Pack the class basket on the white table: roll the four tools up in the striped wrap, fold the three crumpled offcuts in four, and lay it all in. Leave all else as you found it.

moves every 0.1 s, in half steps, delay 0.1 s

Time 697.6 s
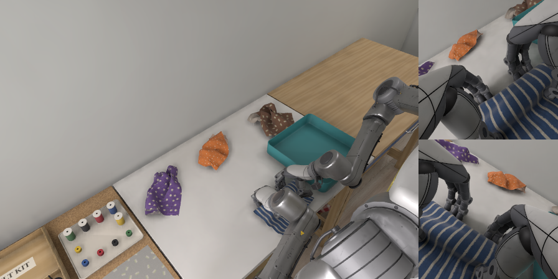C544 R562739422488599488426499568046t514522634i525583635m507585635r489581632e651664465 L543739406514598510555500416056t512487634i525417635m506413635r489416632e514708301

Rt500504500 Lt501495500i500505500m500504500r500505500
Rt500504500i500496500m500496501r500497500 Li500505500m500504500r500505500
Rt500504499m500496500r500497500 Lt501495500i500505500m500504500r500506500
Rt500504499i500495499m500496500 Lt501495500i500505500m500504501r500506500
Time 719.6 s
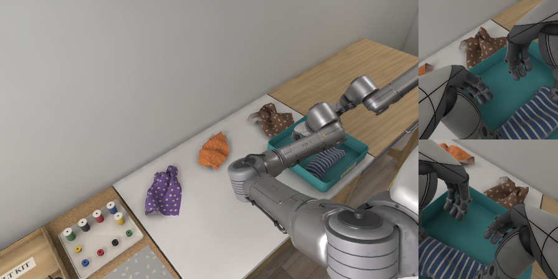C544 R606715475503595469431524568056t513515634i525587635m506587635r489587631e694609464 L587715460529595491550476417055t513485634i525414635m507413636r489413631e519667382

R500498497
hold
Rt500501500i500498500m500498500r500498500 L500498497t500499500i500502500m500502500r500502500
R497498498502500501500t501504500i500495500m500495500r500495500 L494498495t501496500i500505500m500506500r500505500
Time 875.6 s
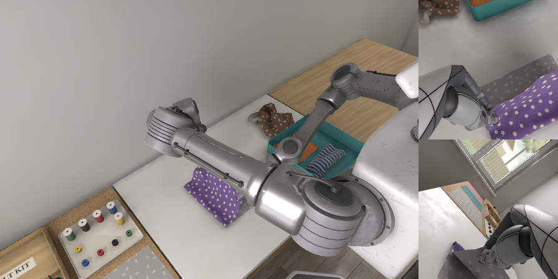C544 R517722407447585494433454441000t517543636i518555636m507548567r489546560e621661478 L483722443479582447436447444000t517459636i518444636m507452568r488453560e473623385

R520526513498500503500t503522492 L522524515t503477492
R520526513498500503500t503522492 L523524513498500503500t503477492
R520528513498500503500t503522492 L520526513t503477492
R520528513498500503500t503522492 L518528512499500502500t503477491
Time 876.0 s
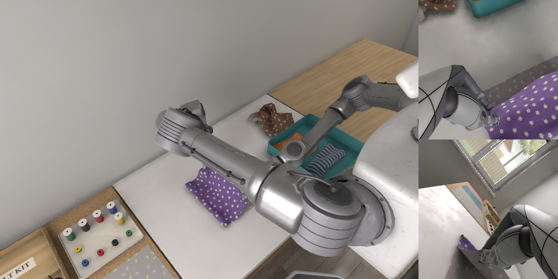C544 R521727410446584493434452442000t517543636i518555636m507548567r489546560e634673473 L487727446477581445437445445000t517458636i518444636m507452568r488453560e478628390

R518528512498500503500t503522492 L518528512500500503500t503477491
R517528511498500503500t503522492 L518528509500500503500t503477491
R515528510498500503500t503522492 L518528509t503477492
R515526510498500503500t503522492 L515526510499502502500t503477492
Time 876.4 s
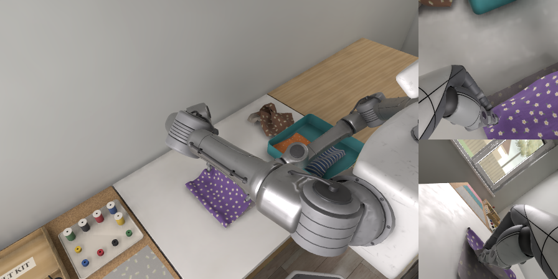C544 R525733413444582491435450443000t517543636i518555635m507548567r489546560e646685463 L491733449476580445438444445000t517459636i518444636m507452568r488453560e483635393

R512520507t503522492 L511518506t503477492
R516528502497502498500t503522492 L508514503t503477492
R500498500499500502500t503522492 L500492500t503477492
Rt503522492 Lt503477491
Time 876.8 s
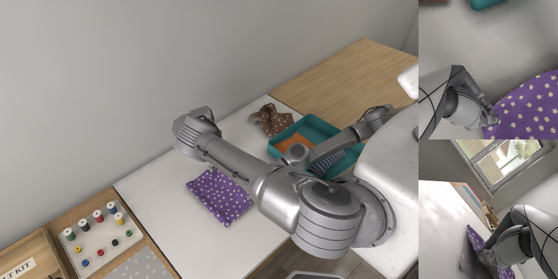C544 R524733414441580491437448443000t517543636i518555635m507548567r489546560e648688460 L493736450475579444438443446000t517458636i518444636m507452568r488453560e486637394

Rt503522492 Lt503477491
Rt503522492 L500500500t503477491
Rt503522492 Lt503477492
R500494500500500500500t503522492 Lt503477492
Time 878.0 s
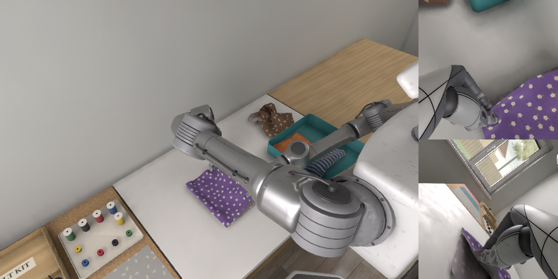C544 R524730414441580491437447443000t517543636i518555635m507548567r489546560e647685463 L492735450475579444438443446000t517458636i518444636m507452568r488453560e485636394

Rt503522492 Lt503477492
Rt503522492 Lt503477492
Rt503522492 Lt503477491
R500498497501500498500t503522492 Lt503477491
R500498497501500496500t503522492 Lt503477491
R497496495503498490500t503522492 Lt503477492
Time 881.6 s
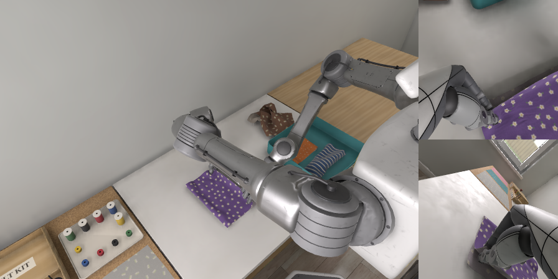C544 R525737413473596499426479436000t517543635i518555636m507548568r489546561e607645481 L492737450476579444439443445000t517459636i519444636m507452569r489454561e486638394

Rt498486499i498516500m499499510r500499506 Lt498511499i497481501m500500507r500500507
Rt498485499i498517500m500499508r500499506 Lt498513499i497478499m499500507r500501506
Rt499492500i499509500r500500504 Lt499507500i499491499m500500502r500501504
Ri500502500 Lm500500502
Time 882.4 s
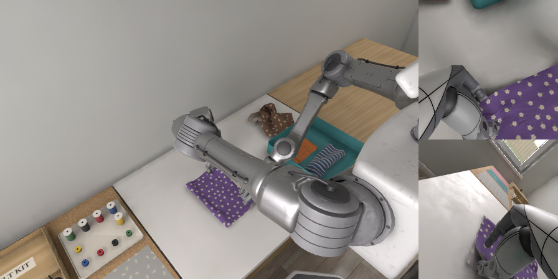C544 R526737414473596499426479436014t515529634i517572635m507547580r489544571e607645481 L492737450476579444439443445014t515471634i516428635m507453580r489456571e486638394

R506498502 L501492496
R508496503 L500492497
R508496503
R508496503
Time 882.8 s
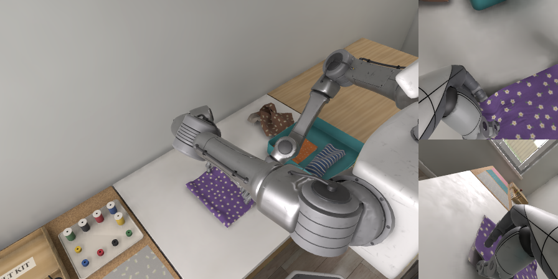C544 R527737415473596499426479436014t515529634i517572635m507547580r489544571e609645482 L492736450476579444439443445014t515471634i516428636m507453580r489456571e486637394

R509498505 L502496497
R508498503
R507498501 L503496500
R506496502 L508498503
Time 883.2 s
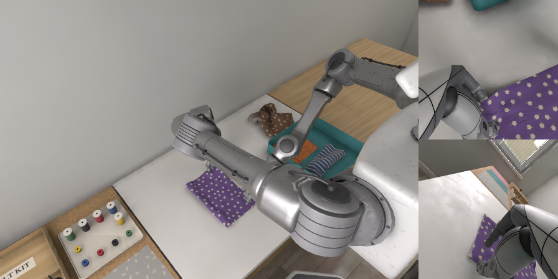C544 R528736416473596499426479436014t515529634i517572635m507547580r489544571e611644482 L492736451476579444439443445014t515471634i516428636m507453580r489456571e486637394

R511496506 L512496507
R514496508 L516496512
R517496508 L516494515
R515492510500502500500e511490506 L516490515
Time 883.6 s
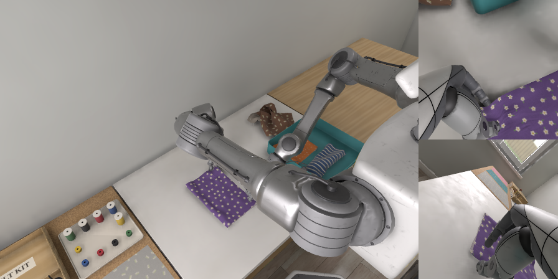C544 R531736418473596499426479436014t515529634i517572635m507547580r489544571e614644483 L495735454476579444439443446014t515471634i516428636m507453580r489456571e489638396

R513486510500506497500e505480507 L513484516503500500500
R504476508498510496500e492466507 L504476514505500497500
R496464505497516495500e481454505 L496468512508500496500
R491458505498522493500e470446502 L490462510510498497500
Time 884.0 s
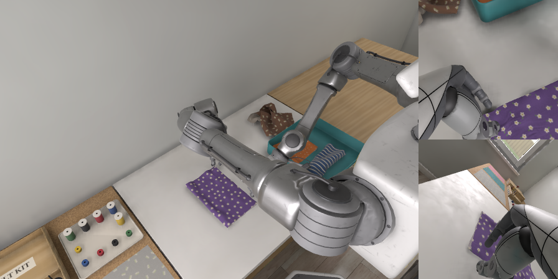C544 R532731420475597500421480442014t515529634i517572635m507547580r489544571e613637485 L496731457477581446438446444014t515471634i516428636m507453580r489456571e489636397

R488458503496526492500e469442501 L487458507510498497500
R485464503495528493500 L481462498510498497500
R482474501497530495500 L475468490508496496500
R479484501495530496500 L468472482507494498500
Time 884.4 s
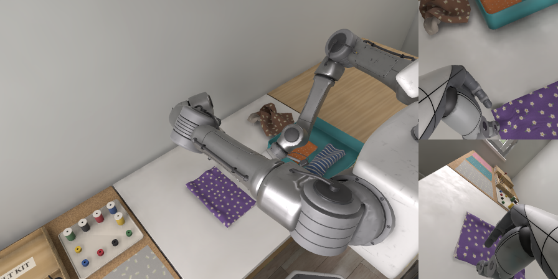C544 R529724421480598501410482460014t515529634i517572635m507547580r489544571e606626484 L492724458480585452438451439014t515471634i516428636m507453580r489456571e483629393

R474488500495532496500 L465476477506494499500
R474490497495532496500e466492488 L464480474506494499500
R476490499497532498500e466498485 L466480473506494499500
R476492499496532499500e470502486 L463478473506494499500
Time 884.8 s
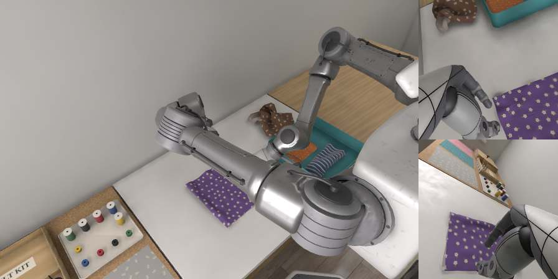C544 R524722422484599501403484482014t515529634i517572635m507547580r489544571e599625482 L484720454482587455440454434014t515471634i516428636m507453580r489456571e475624386

R474490500496534499500e472502488 L463476473506494499500
R476492499494534498500e470502486 L464478474506494499500
R477492500495532496500 L466478475506494499500
R477490500497532498500 L466478475506494499500
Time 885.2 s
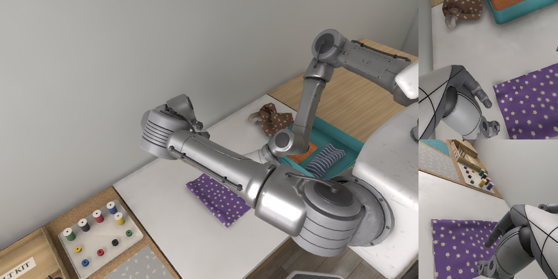C544 R518721422486599500401486510014t515529634i517572635m507547580r489544571e593625479 L475715448485590458444458429014t515471634i516428636m507453580r489456571e468619379

R476492499496532499500 L464480474504494498500
R476490499496532499500 L464478474504496498500
R477492500495532496500e469504481 L466480473506496499500
R477490500495534496500e466496481 L464480474506494499500
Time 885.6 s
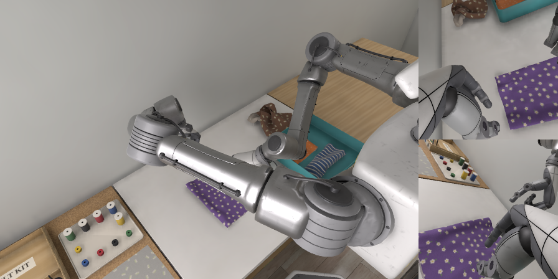C544 R513719422488599499406489531014t515529634i517572635m507547580r489544571e587626476 L468711444487591461445460426014t515471634i516428636m507453580r489456571e463616371

R476492501494534498500e469502481 L464478474506494499500
R476492501496532499500 L466478475506494499500
R476488501496532499500 L467476477506494499500
R479492501497530498500 L470482476503494500500
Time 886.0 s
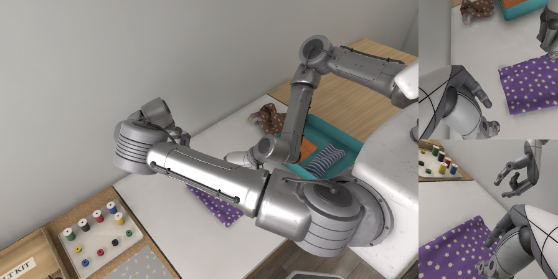C544 R507718422490599497417493556014t515529634i517572635m507547580r489544571e582627472 L460707438489593465449465422014t515471634i516428636m507453580r489456571e458613362

R480492499497526498500 L472482480503494500500
R487494500497520498500e480502484 L480486484503496500500
R493494499498512499500e487500490 L490490490
R499496502499506502500 L497494495502500501500
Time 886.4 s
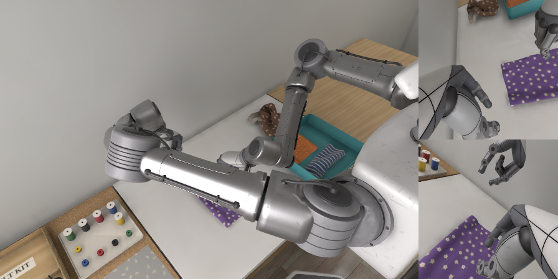C544 R504717422491600497425495566014t515529634i517572635m507547580r489544571e578627469 L455705436491594466451466420014t515471634i516428636m507453580r489456571e456612358

R503498500
hold
hold
hold
hold
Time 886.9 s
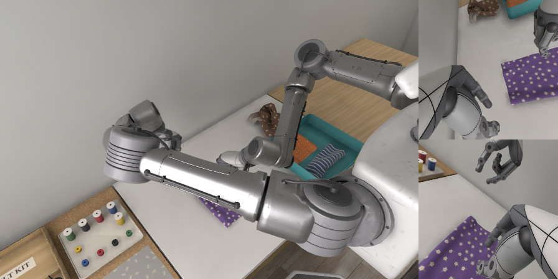C544 R504717422490599496425495566014t515529634i517572635m507547580r489544571e578628469 L455705435490594467451466420014t515471634i516428636m507453580r489456571e456612357

hold
R504498501 L506496502
hold
R504498501
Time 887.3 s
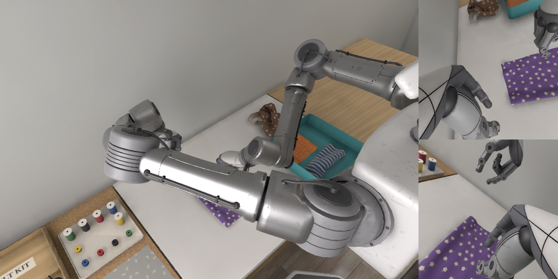C544 R504717423490599497425495566014t515529634i517572635m507547580r489544571e578628469 L456704436490594466451466420014t515471634i516428636m507453580r489456571e456612357

hold
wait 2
Rt499495501i500507502m499500505r500499502
Rt497483502i500520503m499504523r500498516
Rt495470500i503528501m497527546r499512543
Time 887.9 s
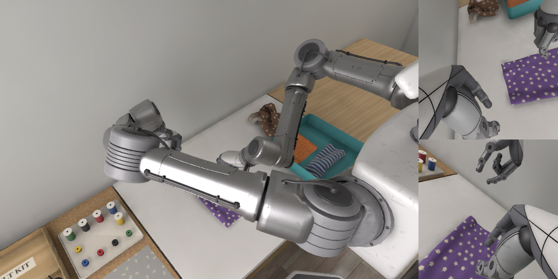C544 R504717423490599497425495566024t514524635i517580638m507546588r489542575e578628469 L456704436490594466451466420014t515471634i516428636m507453580r489456571e456612357

Rt495467498i507531498m499559548r498545557
Rt496476497i506522497m500554530r498571542
Ri505512497m503535508r501552517
Rm502517500
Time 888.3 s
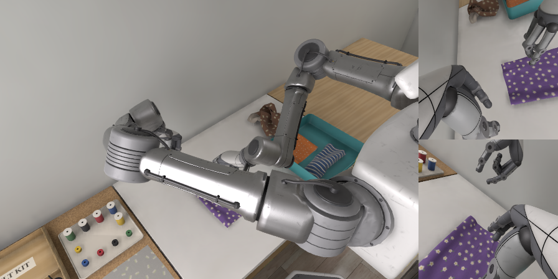C544 R504717423490599497425495566100t509491633i523611635m506603635r487603633e578628469 L456704436490594466451466420014t515471634i516428636m507453580r489456571e456612357

Ri502501500r501510498
hold
Rt501504501i500494501m500496500r500499499
R502500501t501508501i500491501m500492500r500491500
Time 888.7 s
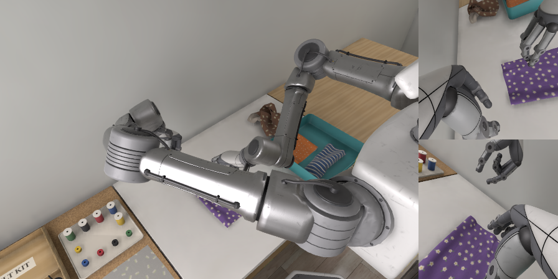C544 R504717423490599497425495566101t509492634i525609636m507610635r489609631e578628469 L456704436490594466451466420014t515471634i516428636m507453580r489456571e456612357

R500504500500502500500t502510501i500489500m500489500r500488500
R498508499500504500500t502510500i500490500m500489500r500489500
R497512500500504500500t502510500i500490500m500489500r500489500
R496518502500504500500t502510500i500490500m500489500r500489500e490512490
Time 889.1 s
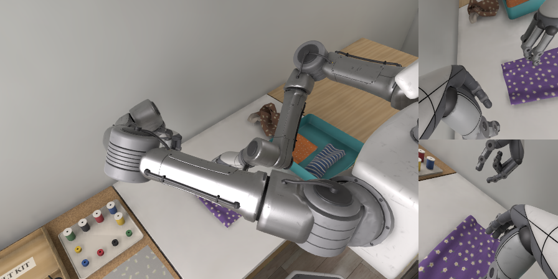C544 R503719423490599497426495568078t511504634i525597636m507597635r489596631e578630468 L456704436490594467451466420014t515471634i516428636m507453580r489456571e456612357

R496520502500506500500t502510500i500489500m500489500r500495500
R493518502500506500500t501509500i500496500m500495500r500495500
R493518502500506500500t500503500i500496500m500496500r500496500
R494518501500506500500t500503500
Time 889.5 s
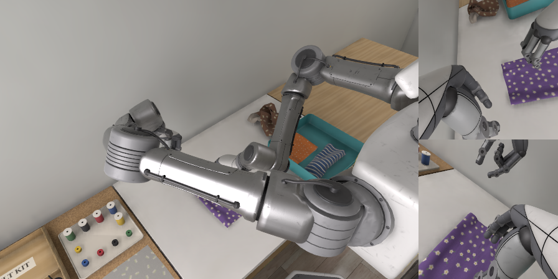C544 R501723423491600497429496571058t513514634i525588636m507588636r489588631e576633466 L455704436490594466451466420014t515471634i516428636m507453580r489456571e456612357

R494520501500506500500t500503500i500496500m500498500
R494520501500506500500t500501500i500499500
R493520502500506500500t500502500i500498500m500499500
R495518503500506500500t500499500i500501500e493516489
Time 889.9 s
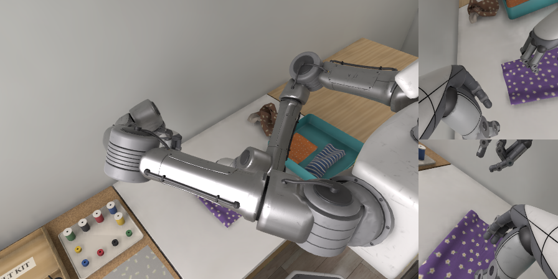C544 R499728424491600497433496574054t513516634i525585636m506586636r489587631e575637464 L456704436490594467451466420014t515471634i516428636m507453580r489456571e456612357

R496518502500506500500t500500499e493516489
R496520502t500499500e493516489
R497520500500504500500e495516491
R497520500e496516492
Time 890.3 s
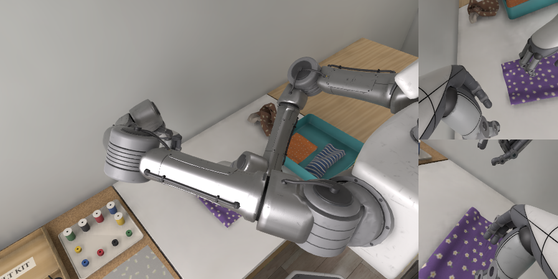C544 R498732424491600497435497576055t513515634i525586636m506586636r489587631e573640462 L456704436490594467451466420014t515471634i516428636m507453580r489456571e456612357

R500520500t500501500
R503520500
R503520500
R501518498
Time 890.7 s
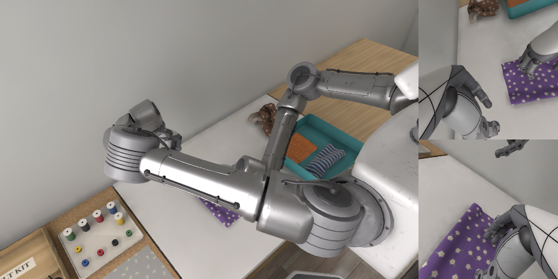C544 R498738424492600497436497576054t513516634i525586636m506586636r489587631e573644461 L456704436490594467451466420014t515471634i516428636m507453580r489456571e456612357

R501514498
R503512500
R504510501
hold
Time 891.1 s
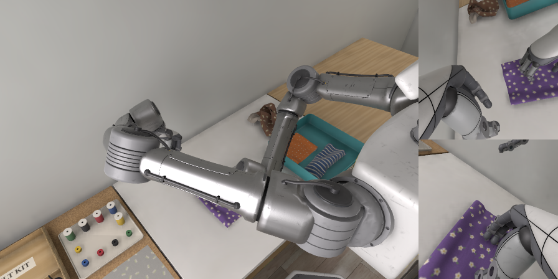C544 R498739424492600497435497576054t513516634i525586636m506586636r489587631e573646460 L456704436490594467451466420014t515471634i516428636m507453580r489456571e456612357

hold
hold
R504510501t500499501m500501500
hold
hold
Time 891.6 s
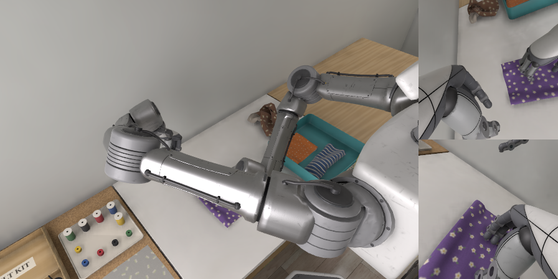C544 R498739424492600496435498576054t513516634i525586636m506586635r489587631e573646461 L456704436490594467451466420014t515471634i516428636m507453580r489456571e456612358

Rt500501500i500498500m500498500r500498500
Rt501504500i500495500m500495500r500495500
Ri500495500
Ri500494500m500495500r500495500
Rt501504500i500494500m500495500r500495500
Ri500494500m500495500r500495500
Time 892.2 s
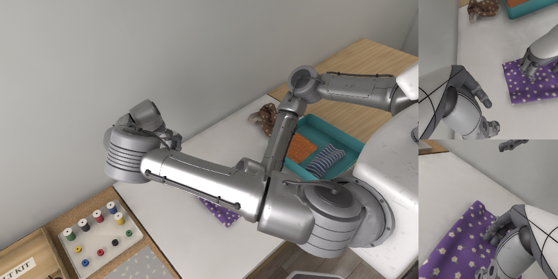C544 R498739424492600496435498576048t513517634i525580636m506581635r489581631e573646461 L456704436490594467451466420014t515471634i516428636m507453580r489456571e456612358

Rt501505500i500494500m500495500r500495500
Ri500494500m500495500r500495500
Rt501505500i500494499m500495500r500495500
Rt501506500i500494499m500495500r500495500
